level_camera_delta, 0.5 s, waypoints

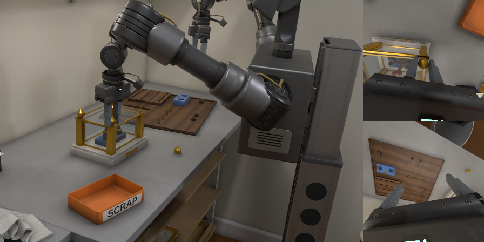R 93 340 1653, 0 100 0, 23 0 -97, 110. L -175 480 1241, -1 100 0, -55 0 -84, 27. Base. Camera 1423, 3 35 94, 100 -8 0

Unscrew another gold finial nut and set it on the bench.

R500500500 L500498499500597500506 B500500500
